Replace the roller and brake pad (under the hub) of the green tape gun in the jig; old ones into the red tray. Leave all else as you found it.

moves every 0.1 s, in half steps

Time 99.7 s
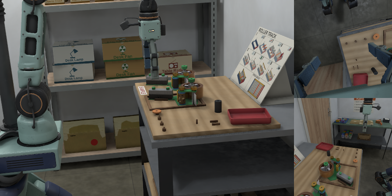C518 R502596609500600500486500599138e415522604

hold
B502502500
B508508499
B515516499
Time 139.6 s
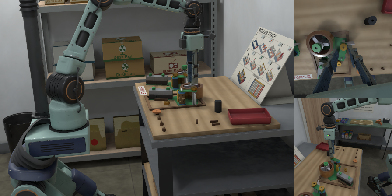C518 R544622680499600500526500403032e459535666

R506514497500518498500e496522547
R504506498500508500500
hold
hold
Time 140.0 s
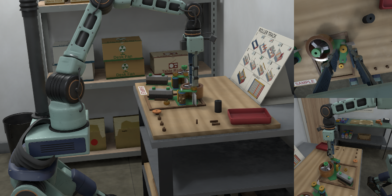C518 R545623680500600500518500402032e458538672

R500514498
R500524498
R500526500
R500520500
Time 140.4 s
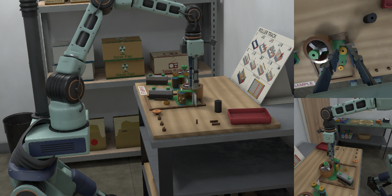C518 R545627680500600500518500402032e459539673

R500510500
hold
hold
R500500500500500500483
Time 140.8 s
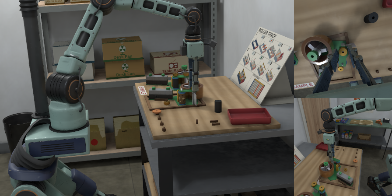C518 R544629680500600500518500402032e459539673

hold
hold
hold
hold
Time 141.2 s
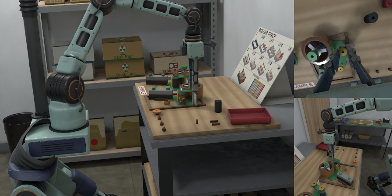C518 R544629680500600500518500402024e459539673

hold
hold
hold
R500500500500454498500
R500500500500408498500
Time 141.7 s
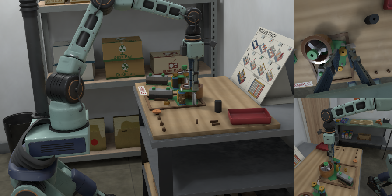C518 R545629680500600500530500405023e459539672

R500500500500390500500
R500500500500388500500
R500498500500386500500
R500498500500390500500
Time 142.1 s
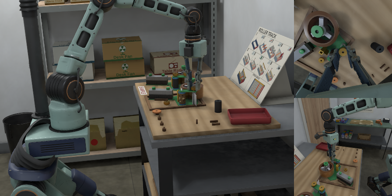C518 R545629680500600500591500458023e460536666

R500498500500388500500
R500498500500388500500
R500498500500388500500
R500498500500386500500
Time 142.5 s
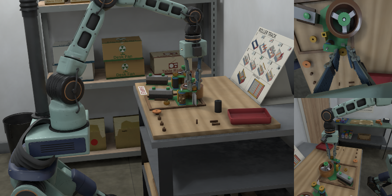C518 R545629680500600500592500540023e462535661

R500498500500390500500
R500498500500388500500
R500498500500388500500
R500498500500388498500
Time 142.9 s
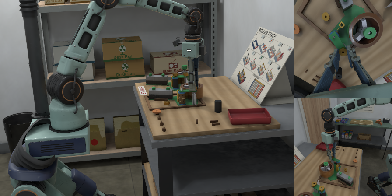C518 R545629680500600500542500591023e463534656

R500500500500390498500
R500498500500388500500e505498489
R500498500500388500500
R500498500500388500500
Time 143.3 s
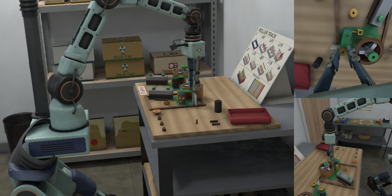C518 R545629680500600500452500588023e464533653

R500500498500386500500
R500500498498388500500
R500498500498390500500
R500498500500390498500
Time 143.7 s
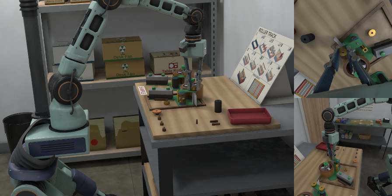C518 R545629680500600500403500523023e466534649

R500498500500388498500
R500498500500388500500
R500498500500390500500
R500498500500390498500
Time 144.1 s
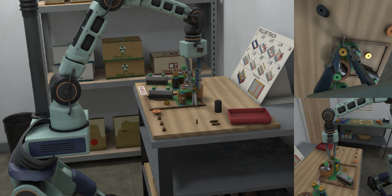C518 R545628680500600500412500452023e468534645

R500500500500390500500
R500500500500388500500
R500500500500388500500
R500500500500394500500
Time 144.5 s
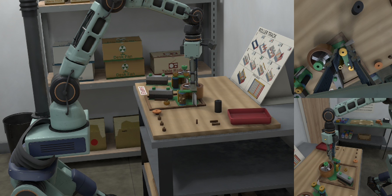C518 R545628680500600500487500401023e469534641

R500500500500418500500
R500500500500446498500e498500498
R498500500500460500500
R498502500498462500500e518508465
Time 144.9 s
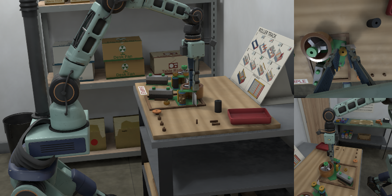C518 R545628680500600500535500406023e470534640

R498502500498462500500e539520428
R500500498500468500500e543528424
R500500498502482502500
hold
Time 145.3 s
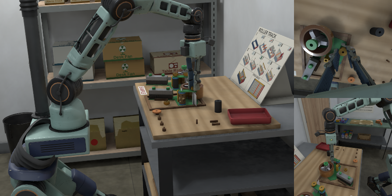C518 R544628680500600500555500416023e477538627

hold
R500500500500500500510
R500500500500500500509
hold
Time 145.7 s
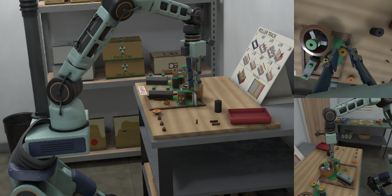C518 R545628680500600500555499416031e477538627

hold
R500500500500514500500
R500500500500556500500
R500500500502594500500
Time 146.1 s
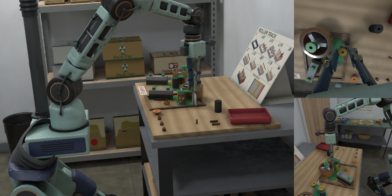C518 R545629680500600500539500408032e476538629

R500498500502608500500
R500500500500612500500
R500500502500610500500
R500500500500612500500
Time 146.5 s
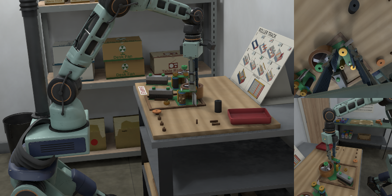C518 R545629680500600500458500409032e473536633

R500498500500610500500
R500498500500612500500
R500500500500610500500
R500502500502610500500
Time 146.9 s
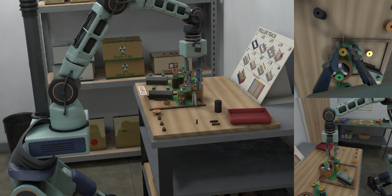C518 R544628680500600500405500470032e471535638

R500500500502610500500
R500498500500610500500
R500500500500612500500
R500500500500612500500
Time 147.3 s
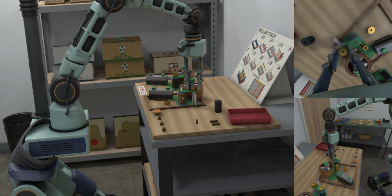C518 R545628680500600500409500540032e469534642

R500500500500612502500
R500500500500610502500
R500500500500610500500
R500500500500610498500
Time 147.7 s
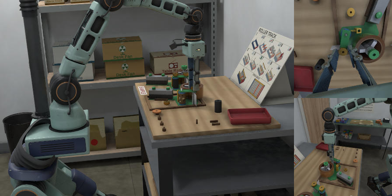C518 R545628680500600500480500598032e467534646

R500500500502610500500
R500500500502610500500
R500500500500614500500
R498500500500610500500
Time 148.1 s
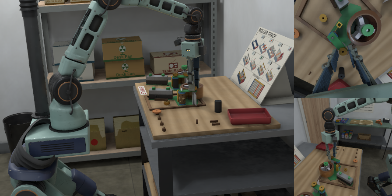C518 R545628680500600500559500581032e466533649

R500500500500612500500
R500500500500612500500
R500500500500612500500
R500500500502612500500
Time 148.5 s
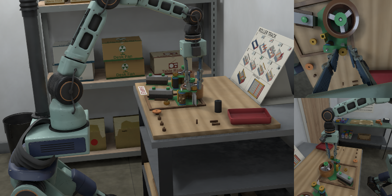C518 R545628680500600500599500510032e464534653

R500500500502610500500
R500500500500610500500
R500500500500610502500
R500500500500598500500
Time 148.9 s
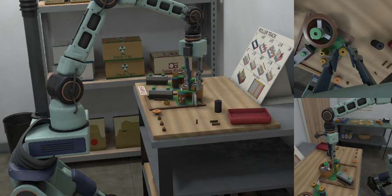C518 R545628680500600500581500442032e463534657

R500500500500556500500
R500500500500518500500
hold
R500500500500500500483
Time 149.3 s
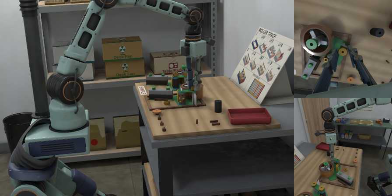C518 R545628680500600500556500417032e463534658

hold
hold
hold
hold
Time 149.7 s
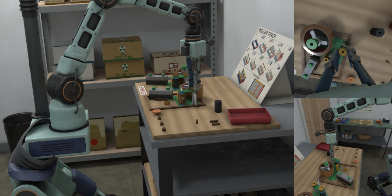C518 R544628680500600500556500417023e463534658

hold
R500500500500486500500
R500500500500444500500
R500500500500406500500
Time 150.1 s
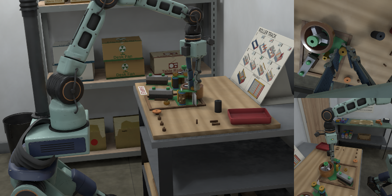C518 R544628680500600500569500428023e463534657

R500500500500390500500
R500500500500388498500
R500500500500390498500
R500500500500386498500
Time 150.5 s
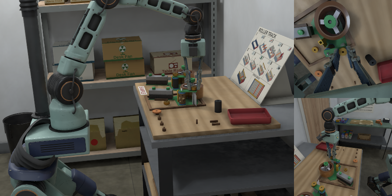C518 R545628680500600500600500502023e464534653

R500500500500388500500
R500500500500390500500
R500500500500390498500
R500500500500390498500
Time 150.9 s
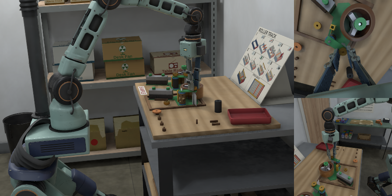C518 R545628680500600500565500576023e465533650

R500500500500390500500
R500500500500390500500
R500500500498390500500
R500500500498388500500e509502477
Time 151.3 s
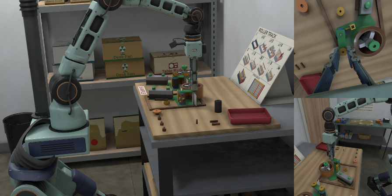C518 R545628680500600500488500599023e467533646

R500500500500388500500
R500500500500390500500
R500500500498390500500
R500500500500388500490
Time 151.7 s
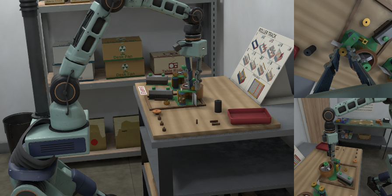C518 R545628680500600500418500557023e469534642

R500500500500388498500
R500500500500390498500
R500500500500390500500
R500500500500388498500
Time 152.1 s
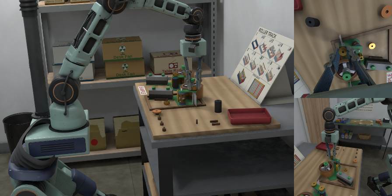C518 R544628680500600500401500487023e471535638

R500500500500390498500
R500500500498390498500
R500500500500390500500
R500500500500388500500
